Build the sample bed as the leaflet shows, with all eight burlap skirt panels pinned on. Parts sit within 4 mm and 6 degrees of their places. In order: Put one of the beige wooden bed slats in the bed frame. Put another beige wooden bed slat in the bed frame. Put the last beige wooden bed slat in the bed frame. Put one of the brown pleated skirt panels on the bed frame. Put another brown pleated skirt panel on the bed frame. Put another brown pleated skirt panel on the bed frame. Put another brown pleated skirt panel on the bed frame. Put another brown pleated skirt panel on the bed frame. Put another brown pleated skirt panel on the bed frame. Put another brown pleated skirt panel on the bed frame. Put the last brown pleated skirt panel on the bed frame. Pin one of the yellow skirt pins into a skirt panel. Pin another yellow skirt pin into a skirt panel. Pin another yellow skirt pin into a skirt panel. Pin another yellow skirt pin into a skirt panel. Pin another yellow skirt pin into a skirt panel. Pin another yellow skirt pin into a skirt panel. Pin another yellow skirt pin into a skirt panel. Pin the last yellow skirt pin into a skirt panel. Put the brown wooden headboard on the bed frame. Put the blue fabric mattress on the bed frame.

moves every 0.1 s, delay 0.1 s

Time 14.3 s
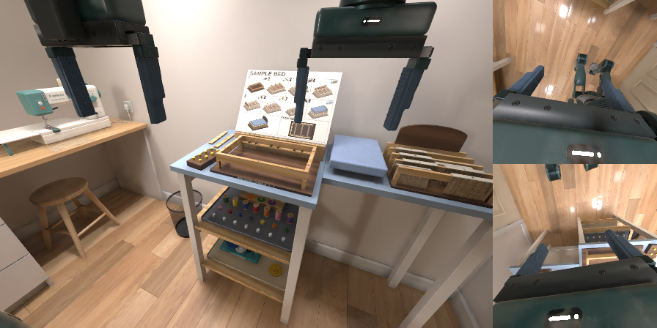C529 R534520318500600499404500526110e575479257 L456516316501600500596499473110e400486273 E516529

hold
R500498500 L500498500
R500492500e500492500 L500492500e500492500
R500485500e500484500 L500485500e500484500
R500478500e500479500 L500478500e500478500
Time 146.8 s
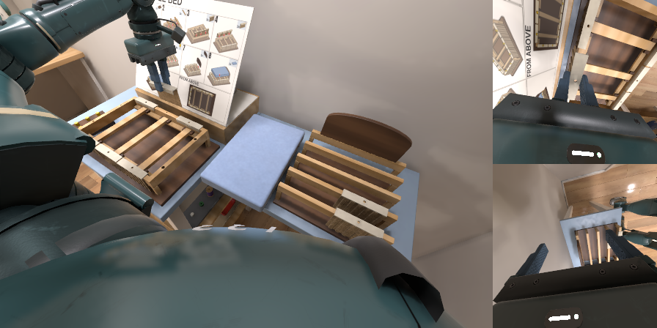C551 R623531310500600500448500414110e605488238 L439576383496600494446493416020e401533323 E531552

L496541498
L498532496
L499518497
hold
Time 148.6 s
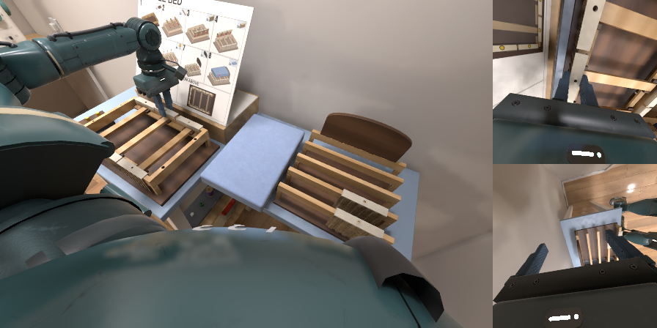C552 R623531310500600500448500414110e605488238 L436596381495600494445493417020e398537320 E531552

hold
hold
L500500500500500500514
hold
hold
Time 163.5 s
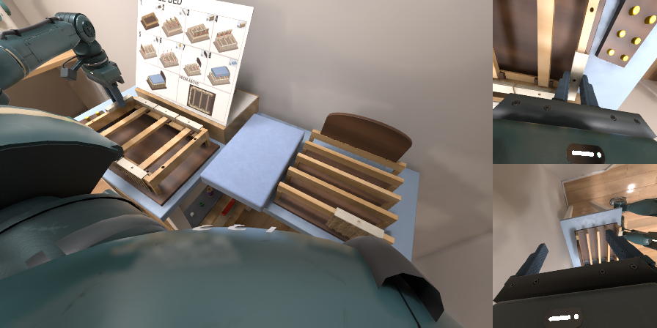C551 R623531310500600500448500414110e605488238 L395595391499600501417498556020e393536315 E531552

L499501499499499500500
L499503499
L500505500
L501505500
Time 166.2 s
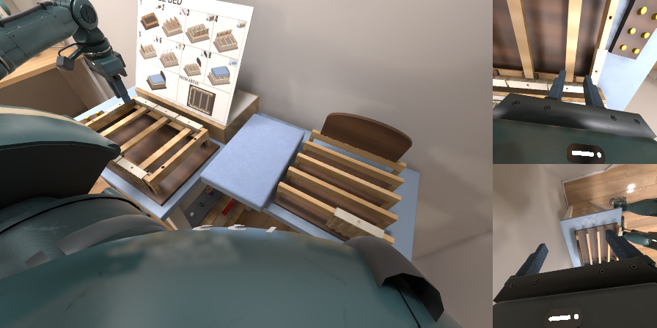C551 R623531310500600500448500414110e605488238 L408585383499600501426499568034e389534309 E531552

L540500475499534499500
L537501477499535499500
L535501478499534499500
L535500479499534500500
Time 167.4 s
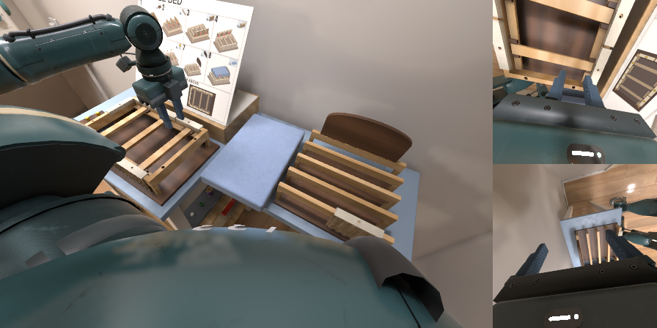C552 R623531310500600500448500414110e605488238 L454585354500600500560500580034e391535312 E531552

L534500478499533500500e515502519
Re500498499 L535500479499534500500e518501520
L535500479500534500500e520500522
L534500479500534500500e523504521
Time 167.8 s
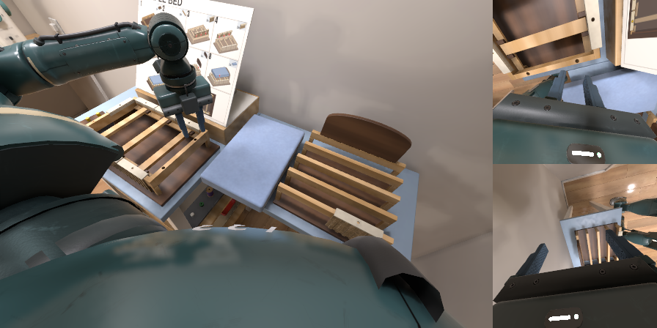C551 R623532310500600500448500414110e605488238 L468585345500600499591500541034e397537319 E531552

L534499479499533500500e524503522
L535500478499533499500e529503522
L535500478500534499500e530504521
L534500479500534500500
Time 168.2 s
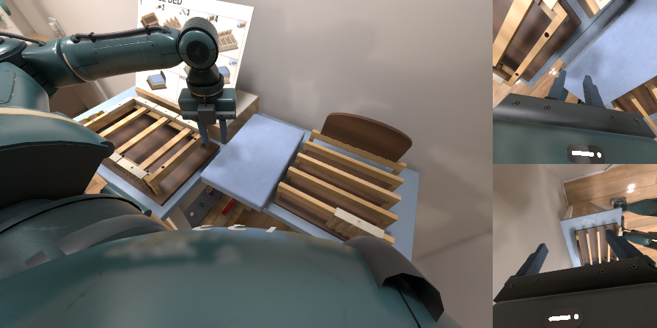C551 R623531310500600500448500414110e605488238 L483584336500600499600500493034e408537329 E531552

L534500479500534500500
L535500479499533500500
L535500478499533499500
L535500478500534499500
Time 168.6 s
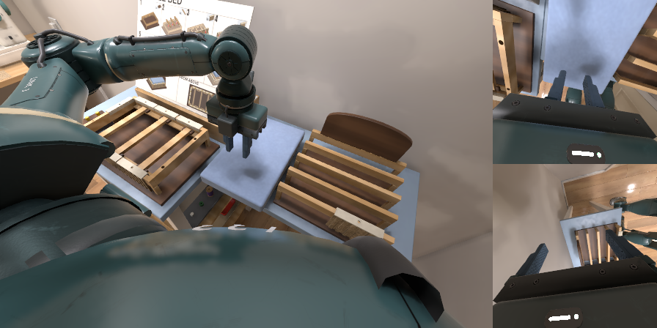C551 R623531310500600500448500414110e605488238 L497584327499600500584501446034e423539337 E531552

L534500479500534499500
L535500479500534500500
L534500479500533500500
L534500479500533499500e544498503
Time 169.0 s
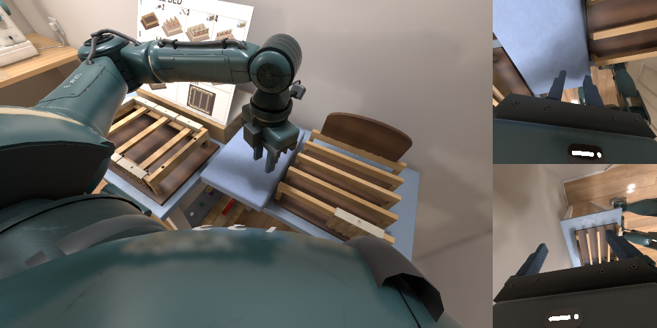C552 R623531310500600500448500414110e605488238 L512584318499600500548501412034e442541342 E531552

L534500478500534499500e543496501
L535499478500534499500
L536499478500534499500
L537500477500533499500
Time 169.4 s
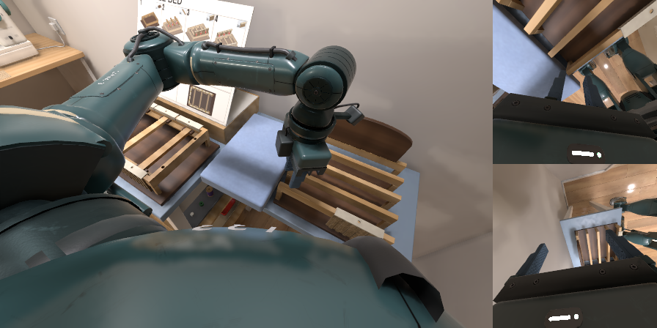C551 R623531310500600500448500414110e605488238 L526584309499600501501501400034e460540343 E531552

L541500474500531499500
L545500472500528499500
L546502472500522499500
L543505473500515499500
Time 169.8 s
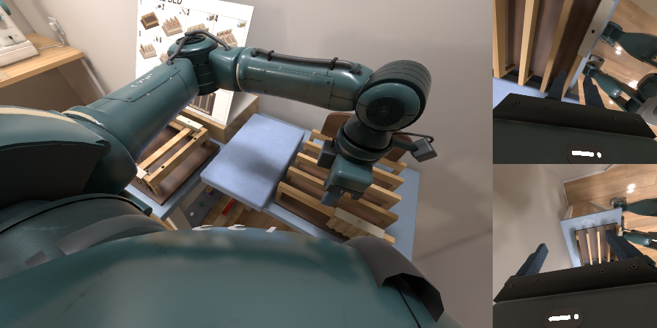C552 R623531310500600500448500414110e605488238 L543584298500600501457501410034e480540339 E531552

L531511480500507499500
L519516488500502500500
L508512495
hold
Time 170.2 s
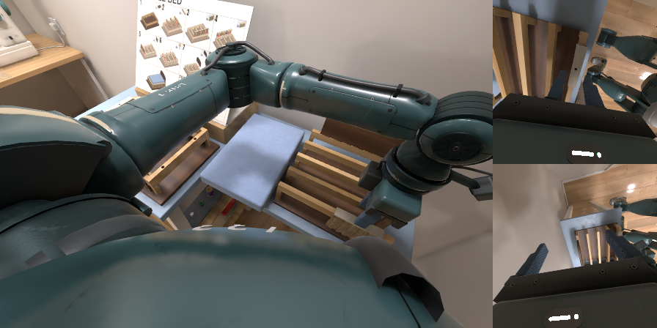C551 R623531310500600500448500414110e605488238 L557589290500600502444501417034e495541332 E531552

L500500500500500499500
hold
L500501500
L499507500
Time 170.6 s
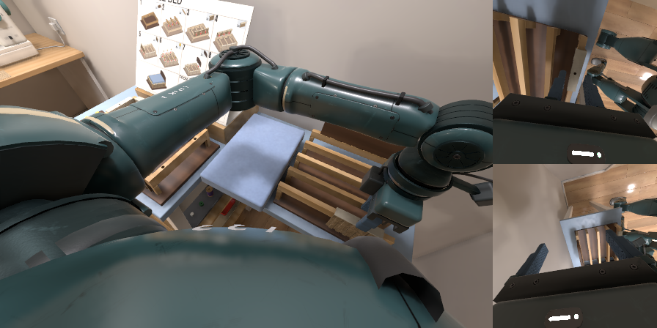C551 R623531310500600500448500414110e605488238 L558590289500600502444502417034e495542331 E531552

L498514500
L499517500
L500515500
L500509500
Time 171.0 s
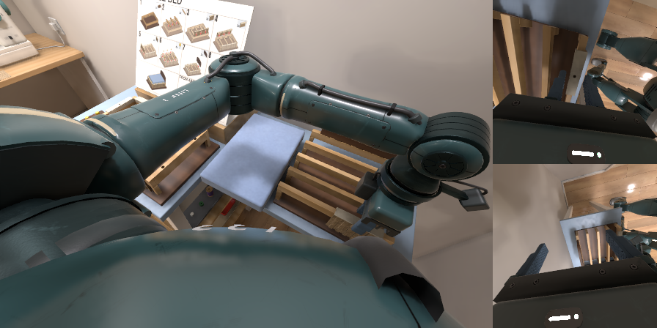C552 R623531310500600500448500414110e605488238 L557594289500600502444502417034e495544331 E531552

hold
L500501500
hold
hold
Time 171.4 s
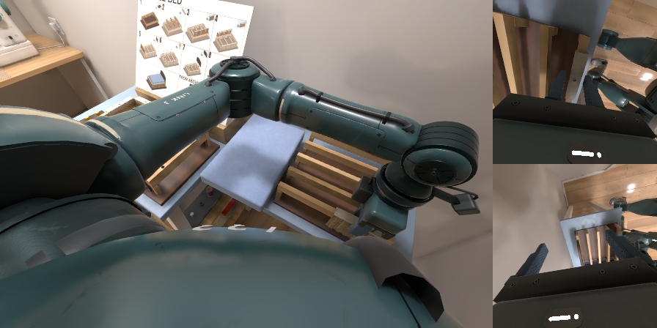C551 R623531310500600500448500414110e605488238 L557597289500600502444502417034e494546331 E531552

hold
L500499500500500501466
hold
hold
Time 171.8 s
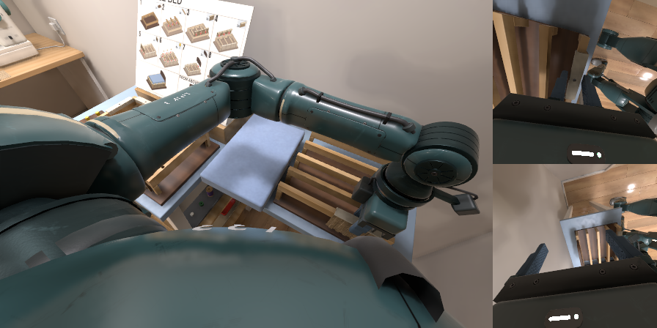C552 R623531310500600500448500414110e605488238 L557597289499600502444501417023e495546331 E531552

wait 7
L500501500
hold
hold
L499488499
L499473498
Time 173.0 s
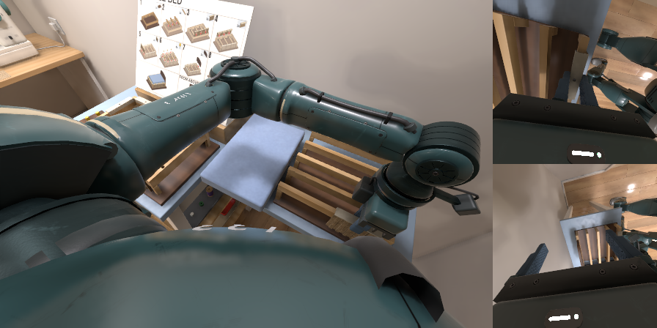C551 R623531310500600500448500414110e605488238 L557596289499600502444501417020e495546331 E531552

L498459497e501476502
L495456498
L486463504500499500500
L475476511500497500500e477481513
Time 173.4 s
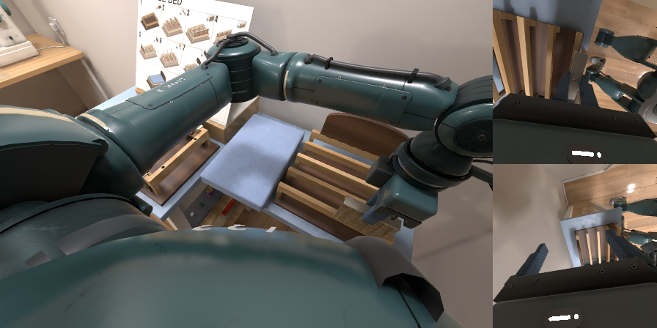C551 R623531310500600500448500414110e605488238 L555580288500600502444501417020e495538332 E531552

L462488519500491500500e463482519
L454495523500485500500e452487521
L450499524500477501500
L451501523500470501500
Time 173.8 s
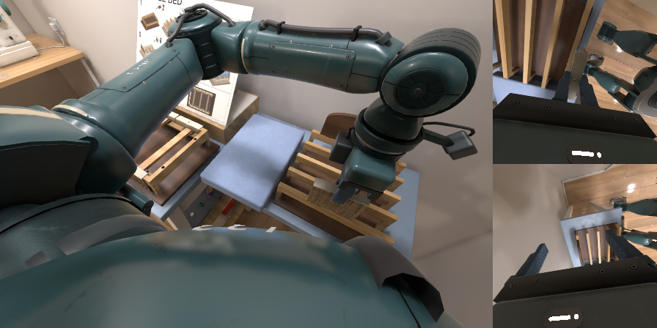C551 R623531310500600500448500414110e605488238 L539576296500600502459502409020e481531339 E531552

L455501521500466501500
L458501520500465501500
L461500519499465501500
L462500518499465501500
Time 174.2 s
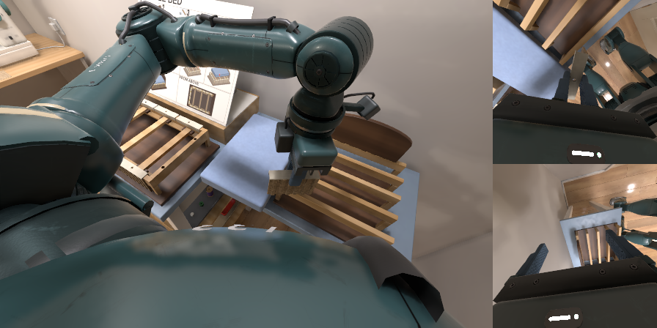C551 R623531310500600500448500414110e605488238 L520576305499600501506501400020e459531343 E531552

L462500518500465501500
L461500518500465501500
L461500518500465501500
L461501518500465501500
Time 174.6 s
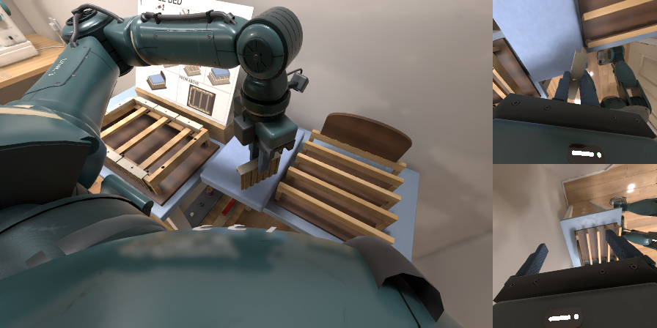C551 R623531310500600500448500414110e605488238 L504576313499600500555501416020e438532342 E531552

L462500519500465501500e450498482
L462500519500465501500
L462500518500465500500
L462500518501465500500
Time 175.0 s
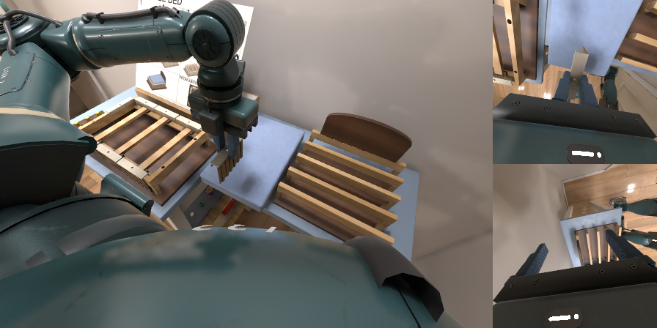C551 R623531310500600500448500414110e605488238 L488576320499600499589500454020e417532334 E531552

L461500518501465501500
L461500518500465501500
L462500518500465500500
L462500519500465500500
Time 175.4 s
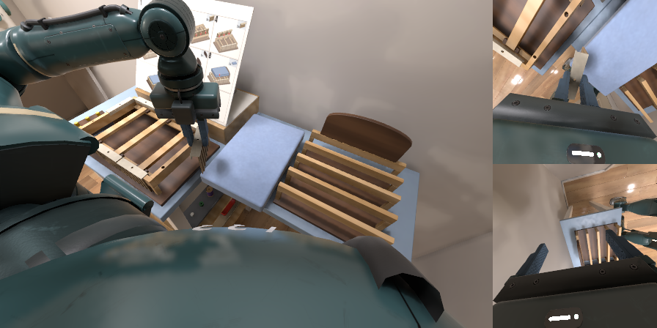C552 R623531310500600500448500414110e605488238 L472576328500600499600500504020e400533322 E531552

L462500519500465501500
L462499518501465501500
L461499518501465501500
L461500518500465500500
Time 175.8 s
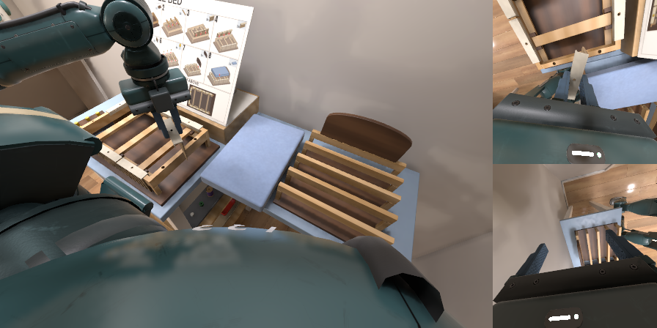C552 R623531310500600500448500414110e605488238 L456576336500600499585500553020e388534308 E531552

L462500518500465500500
L462500518501465501500
L462500518501465501500e491501481
L462500518500465500500e493503484
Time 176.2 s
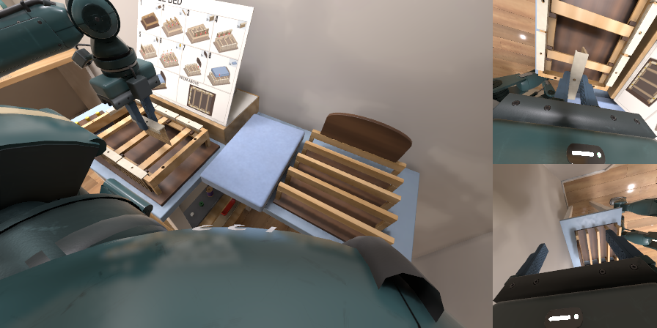C551 R623531310500600500448500414110e605488238 L440576343501600499548500588020e382533297 E531552

L462499519500465500500
L461499519501465501500
L462500518501466501500
L462500518501466501500
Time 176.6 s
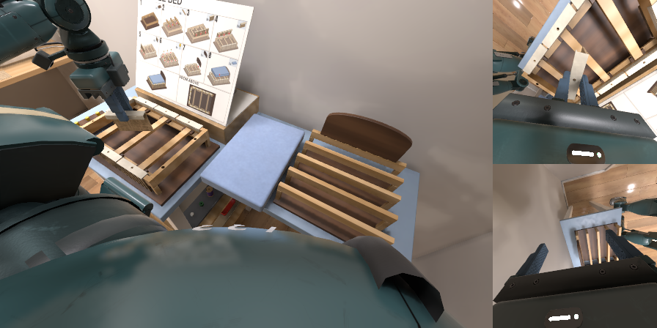C552 R623531310500600500448500414110e605488238 L423576351501600500498500600020e380534291 E531552

L462500518500465501500
L461500518500465500500
L459499519501465500500e500502502
L455499521501466501500e502502506
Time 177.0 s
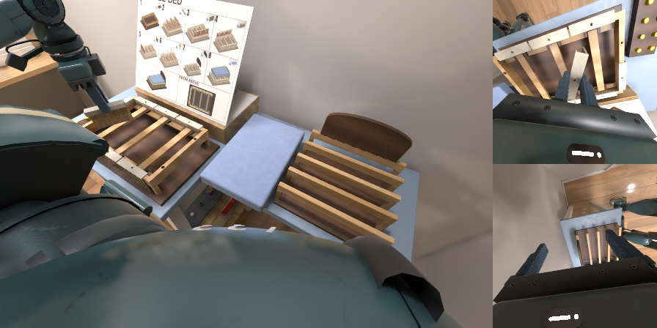C552 R623531310500600500448500414110e605488238 L407576359501600500449501586020e380533289 E531552

L453500523500471501500e503502509
L451502523500477501500
L454505522501485501500
L461511519501491501500
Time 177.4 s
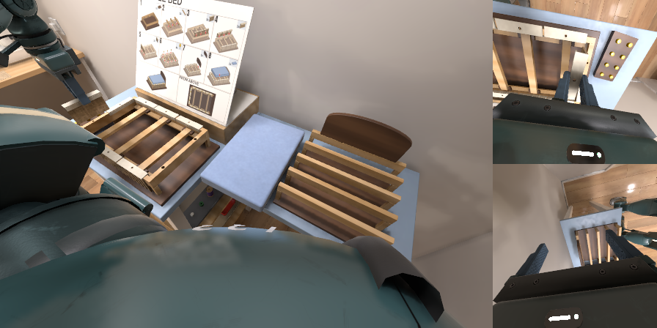C552 R623531310500600500448500414110e605488238 L387576368501600500420500559020e381534293 E531552

L478523511
L493534504
L501536499
L503530498
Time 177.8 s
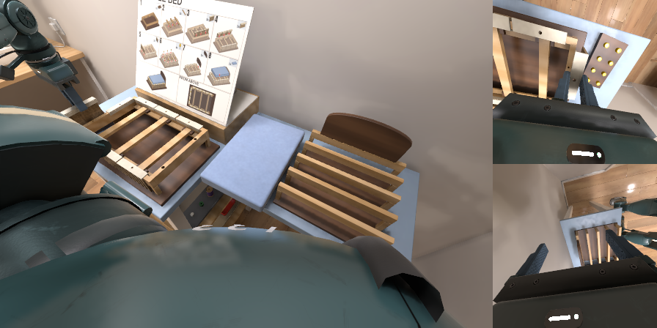C552 R623531310500600500448500414110e605488238 L379587372500600501417499555020e382533296 E531552

L503518499
hold
hold
hold
L500500500
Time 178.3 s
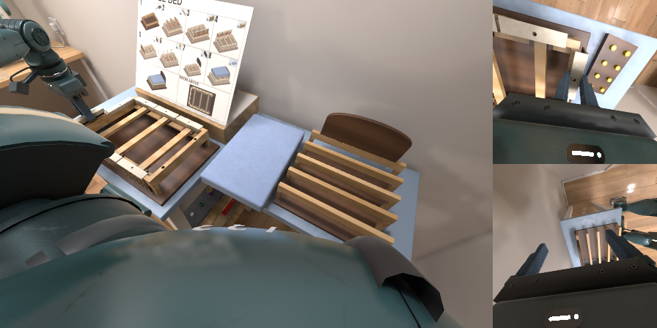C551 R623531310500600500448500414110e605488238 L380593372500600501417499556020e382533296 E531552

hold
L502501499
L504502499
L505502498
L505502498
L504503499
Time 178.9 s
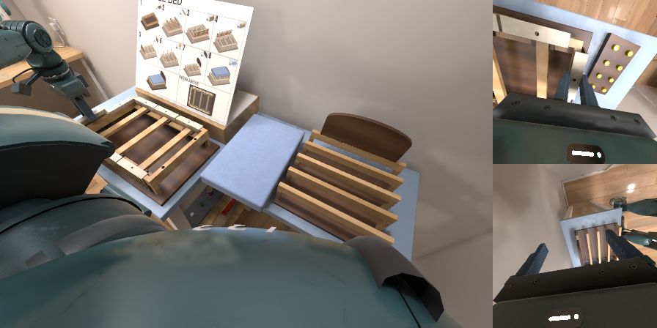C552 R623531310500600500448500414110e605488238 L381594371500600501417499556020e382533295 E531552

L502505500
L500506500
L500505500
L500505500
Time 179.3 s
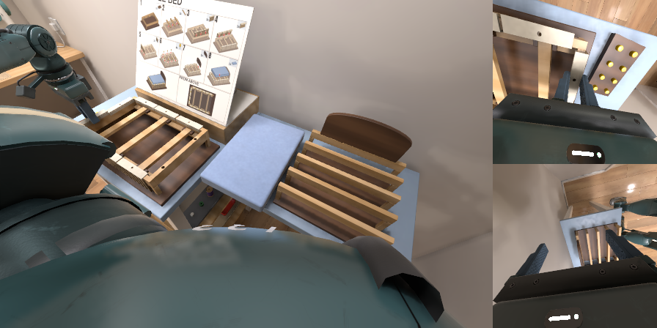C552 R623531310500600500448500414110e605488238 L382596371500600501417500556020e382533295 E531552

L500505500
L500504500
hold
L500500500
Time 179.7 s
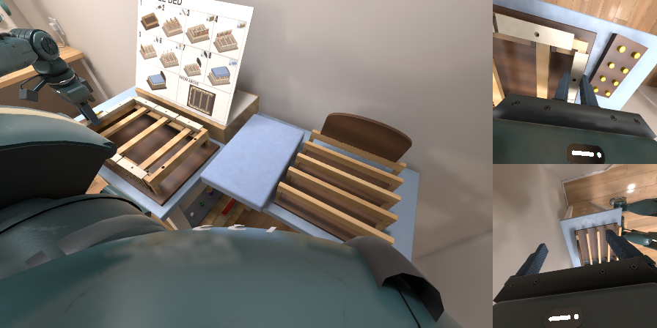C551 R623531310500600500448500414110e605488238 L382598371500600501417499556020e382533295 E531552

hold
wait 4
L500500500500500500514
hold
hold
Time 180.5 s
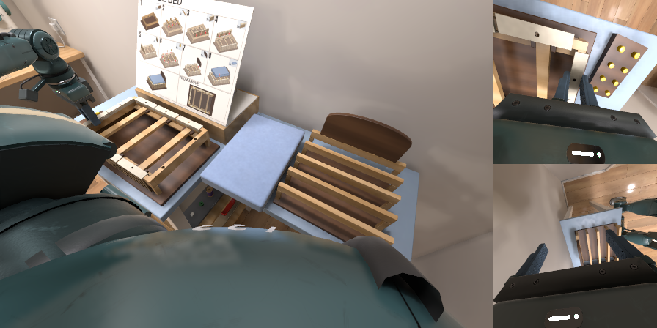C551 R623531310500600500448500414110e605488238 L382597371500600501417499556021e382533295 E531552

hold
hold
hold
L500488500500500501490
L501475500500501501500
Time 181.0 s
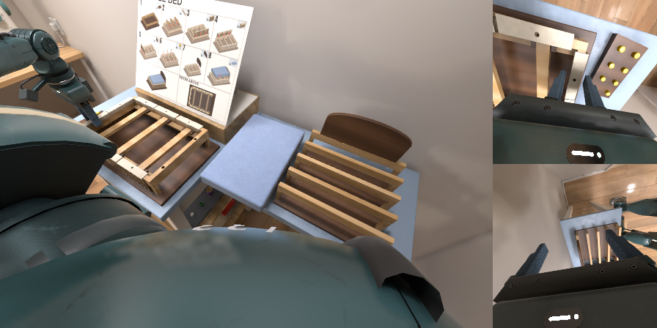C551 R623531310500600500448500414110e605488238 L382597371500600501417499556034e382533295 E531552

L504469500500507500500
L507470500499515499500
L510476499499524500500
L513484499500530500500
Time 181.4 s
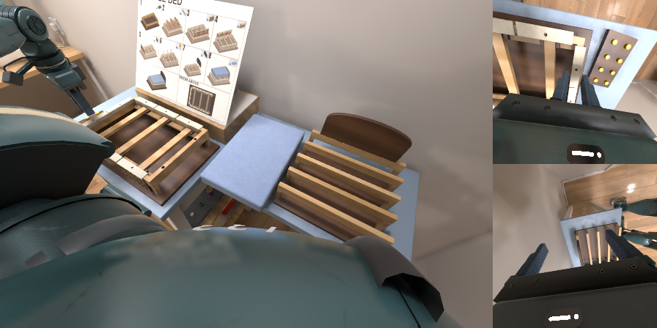C551 R623531310500600500448500414110e605488238 L384586371500600501423499564024e382533295 E531552

L514489499500533500500
L515492499499533500500
L516494498499534500500
L516495499500534500500
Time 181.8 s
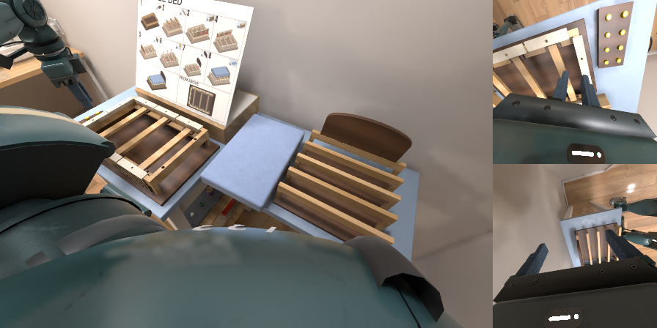C551 R623531310500600500448500414110e605488238 L389580370500600501459499591024e382532295 E531552

L516497498500533499500
L517498498499533499500e501502504
L517498499499534500500e501504504
L517499499500534500500
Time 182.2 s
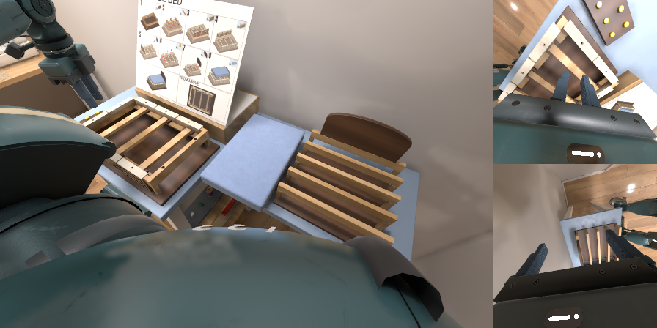C551 R623531310500600500448500414110e605488238 L396579370501600500507500600024e382532295 E531552

L517500499500533500500
L517500498500533500500
L517500499500533500500
L517500499499533500500
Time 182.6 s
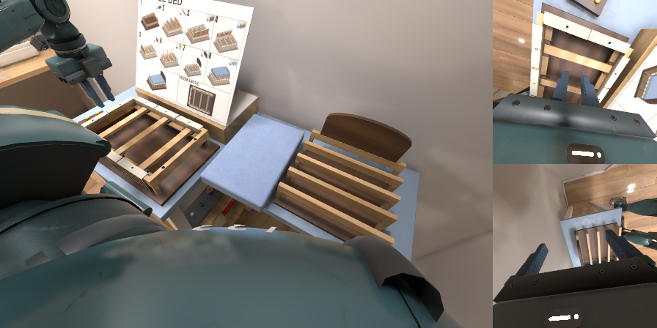C551 R623531310500600500448500414110e605488238 L403579369500600500554500584024e382533297 E531552

L517500499499534500500
L517500498500534500500
L516500498500533500500
L516500499500533500500
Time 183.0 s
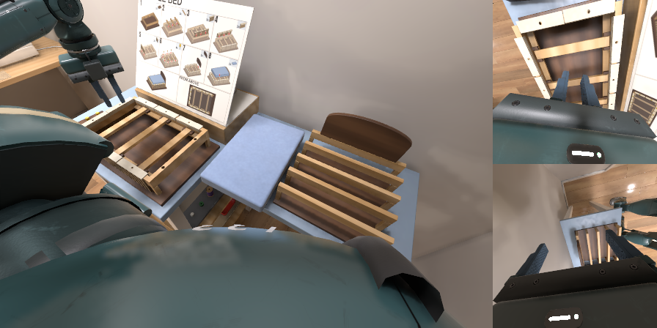C552 R623531310500600500448500414110e605488238 L411578368500600500587500549024e383533298 E531552

L517500499499534499500
L517500499499534499500
L517501498500533500500
L517502498500533500500
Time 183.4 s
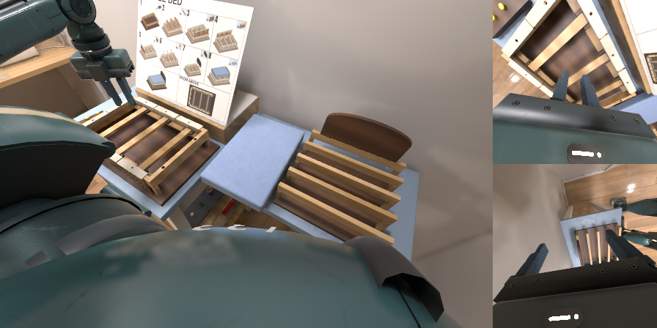C552 R623531310500600500448500414110e605488238 L418578368500600500600500502024e384533301 E531552

L520503498500533500500
L522506499500531500500
L519511499500523500500
L513515499500512500500
